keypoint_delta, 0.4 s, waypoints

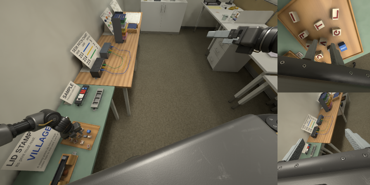R 314 206 419, -46 36 81, 87 37 33, 110. L -435 794 218, 0 100 0, 80 0 60, 34. Camera 845, 0 80 60, 100 0 0

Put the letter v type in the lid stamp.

R500500499499499499499499499 L499518500501499498500500499
